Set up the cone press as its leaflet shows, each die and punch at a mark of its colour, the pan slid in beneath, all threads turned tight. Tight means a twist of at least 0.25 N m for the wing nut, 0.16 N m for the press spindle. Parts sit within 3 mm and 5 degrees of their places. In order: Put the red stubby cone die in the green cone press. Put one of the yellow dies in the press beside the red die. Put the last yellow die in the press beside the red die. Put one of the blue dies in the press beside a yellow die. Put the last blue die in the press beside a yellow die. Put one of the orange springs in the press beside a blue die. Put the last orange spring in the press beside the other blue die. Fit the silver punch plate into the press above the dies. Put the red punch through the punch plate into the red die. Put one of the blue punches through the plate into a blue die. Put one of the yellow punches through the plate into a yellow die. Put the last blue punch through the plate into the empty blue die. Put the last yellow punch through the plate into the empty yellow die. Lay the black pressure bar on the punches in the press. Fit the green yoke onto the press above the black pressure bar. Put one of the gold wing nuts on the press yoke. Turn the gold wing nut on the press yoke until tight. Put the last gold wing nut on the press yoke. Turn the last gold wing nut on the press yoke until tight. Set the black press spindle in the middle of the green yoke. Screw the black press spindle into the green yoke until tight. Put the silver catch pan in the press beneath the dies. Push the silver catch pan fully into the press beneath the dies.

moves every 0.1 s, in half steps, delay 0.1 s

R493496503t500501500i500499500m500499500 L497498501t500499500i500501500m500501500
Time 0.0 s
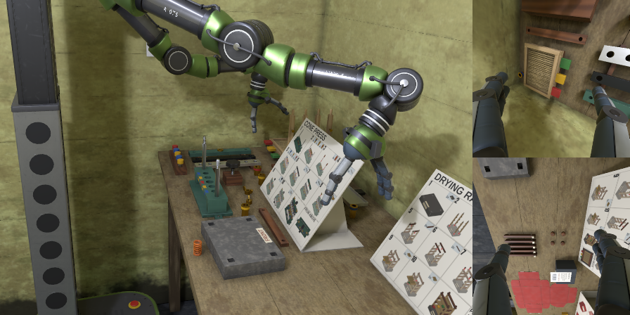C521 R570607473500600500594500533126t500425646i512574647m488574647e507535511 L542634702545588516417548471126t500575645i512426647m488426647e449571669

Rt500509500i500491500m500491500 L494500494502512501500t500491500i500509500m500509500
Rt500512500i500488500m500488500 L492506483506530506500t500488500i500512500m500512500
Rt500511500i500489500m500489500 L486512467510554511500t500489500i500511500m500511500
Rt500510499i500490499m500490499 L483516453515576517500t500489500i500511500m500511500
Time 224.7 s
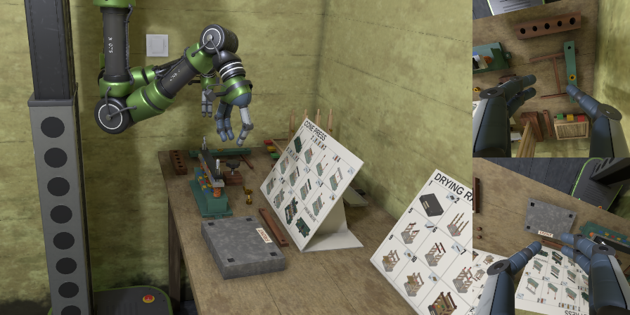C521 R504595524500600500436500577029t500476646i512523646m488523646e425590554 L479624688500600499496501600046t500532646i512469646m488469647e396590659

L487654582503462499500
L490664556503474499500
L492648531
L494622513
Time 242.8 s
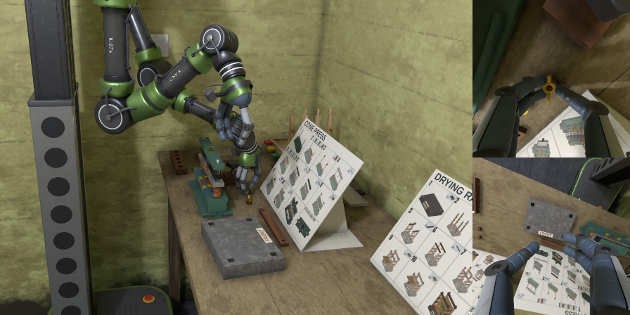C521 R504595524500600500436500577040t500471646i512528647m488528647e425590554 L519671619497600497572505569010t500514644i512486646m488487646e437582643

L484356506
L465340513
L446336520499500502500
L422344528498500503500
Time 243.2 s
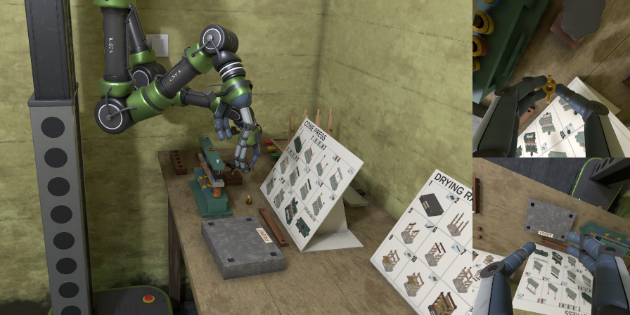C521 R504595524500600500436500577048t500467646i512532647m488532647e425590554 L517650620497600497572504570010t500514644i512486646m488487646e430585647

L403356535497500505500
L382372543497500505500
L369386548497500505500
L359400552497500505500
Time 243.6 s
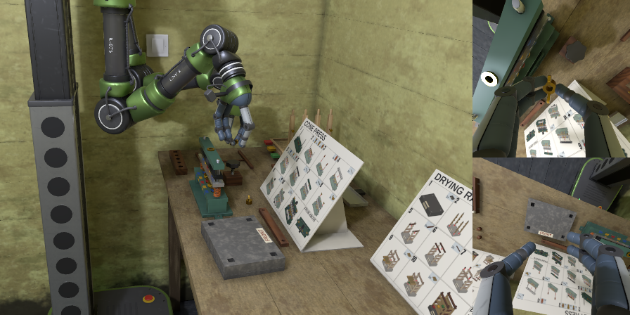C521 R504595524500600500436500577048t500467646i512532647m488532647e425590554 L503628625496600495572506570010t500514644i512486646m488487646e418589652

L359418552496500507500
L387466541
L425510528
L460528514
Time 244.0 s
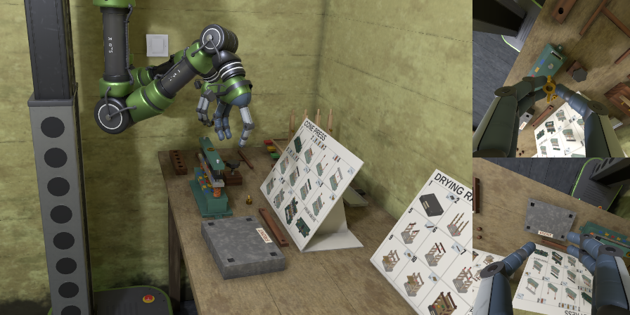C521 R503594524500600500436500577048t500467646i512532647m488532647e425590554 L483617632494600493571509569010t500514644i512486646m488487646e403590660

hold
L492510502
hold
hold
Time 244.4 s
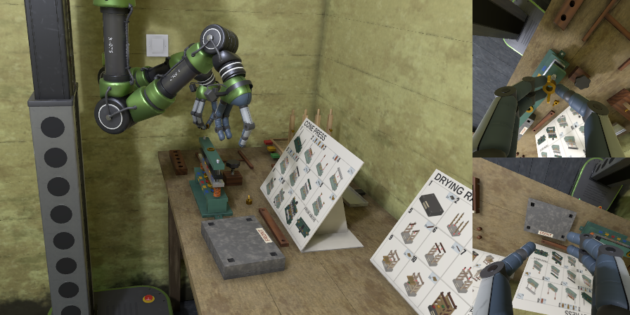C521 R504595524500600500436500577048t500467646i512532647m488532647e425590554 L480620633493600493571510569010t500514644i512486646m488487646e398590663

L497500501
Lt500487495i500513494
hold
hold
hold
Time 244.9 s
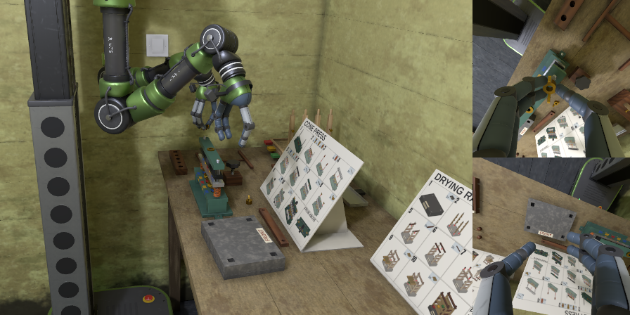C521 R504595524500600500436500577048t500467646i512532647m488532647e425590554 L480621633493600493571510569010t500514645i512486646m488487646e398590663

hold
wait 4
L501518503504504498500
L501534506505510496500
L501536506
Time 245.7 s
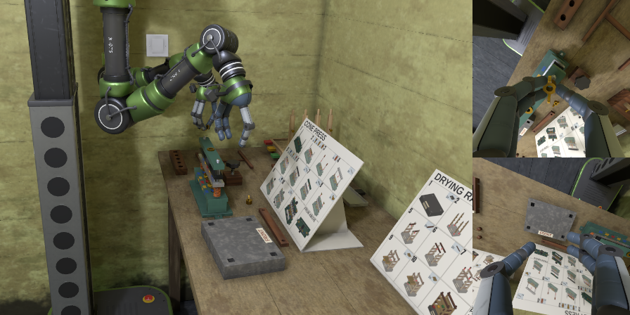C521 R504595524500600500436500577048t500467646i512532647m488532647e425590554 L480623634493600494573509568010t500514645i512486646m488487646e397590663

hold
hold
hold
hold
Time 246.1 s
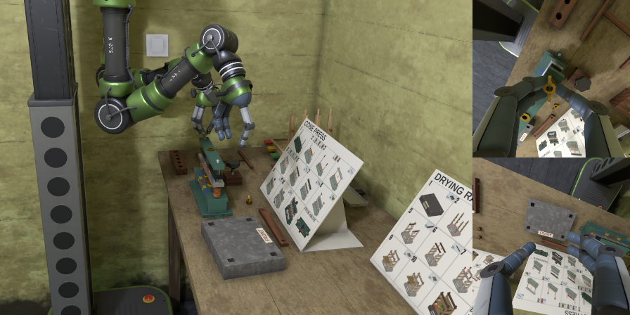C521 R504595524500600500436500577048t500467646i512532647m488532647e425590554 L480626634494600495574507566010t500514645i512486646m488487646e396590664

hold
L497500501
L497504501
L497508501
L497510501
L497510501
L497510501
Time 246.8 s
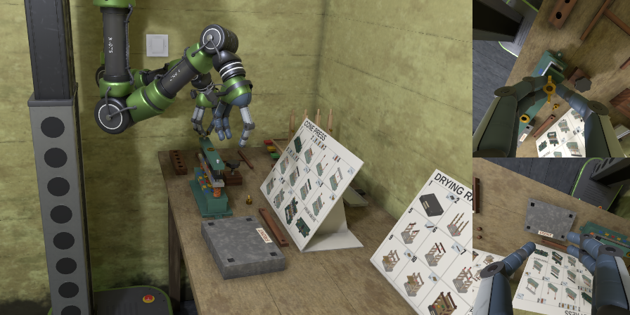C521 R504595524500600500436500577048t500467646i512532647m488532647e425590554 L480627634494600495574507566010t500514645i512486646m488487646e396590664

L497508501
L497506501
hold
hold
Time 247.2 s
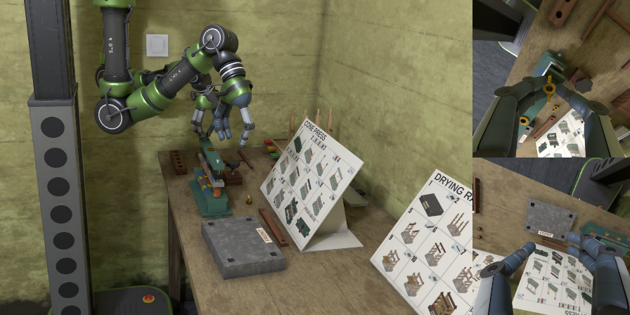C521 R504595524500600500436500577048t500467646i512532647m488532647e425590554 L480628634494600495574507566010t500514645i512486646m488487646e396590664

L497500501501500498500t500490497i500509497m500509497
L496500500t500497499i500503499m500503499
L494498498502500497500t500501500i500499500m500499500
L492498497t500502500i500498500m500498500
L492498497502502497500t500503500i500497500m500497500
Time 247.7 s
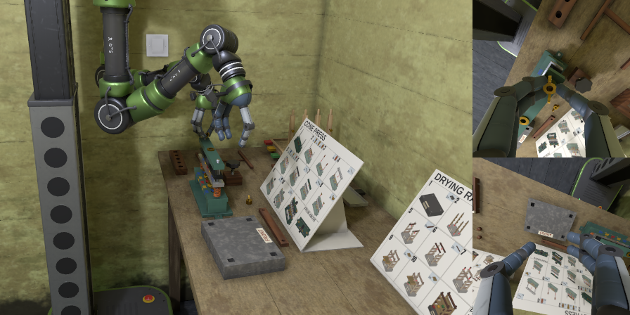C521 R504595524500600500436500577048t500467646i512532647m488532647e425590554 L480628634495600496574506566012t500516645i512485646m488486646e395590664

L492496495502502497500t500503500i500496500m500496500
L492494495502500497500t500512499i500488500m500487500
L492494495502500497500t500515499i500488500m500487500
L492494495504500498500t500514500i500490501
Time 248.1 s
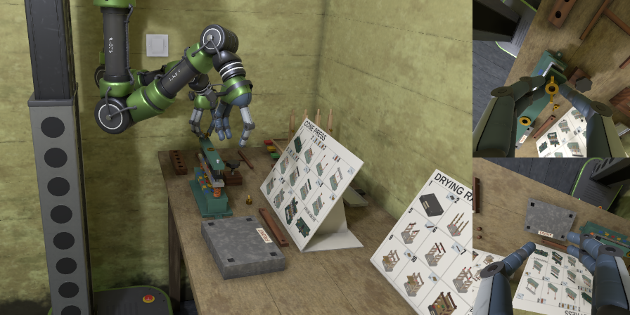C521 R504595524500600500436500577048t500467646i512532647m488532647e425590554 L479628633497600497575504566023t500521645i512481646m488481646e395590665

L492494495505500496500t500505500m500494500
L492494495t500500501
L492494497503500495500
Li500499500
